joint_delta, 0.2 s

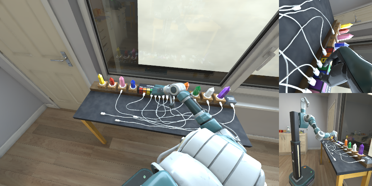R joints -16 44 22 101 65 -52 -71, 467 -452 97, 40 -36 -84, 68 73 1, 9, tips 16 30 124, 16 64 126, 6 44 71, -10 39 63, -21 39 58. Torso joints 775. Base. Head -35 48. Camera 116 -51 694, 55 -38 -75, -57 -82 0

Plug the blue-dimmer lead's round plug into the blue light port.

R481494516520503499507501t500500500i500499500m500500502r500500501l500500501 B500500500
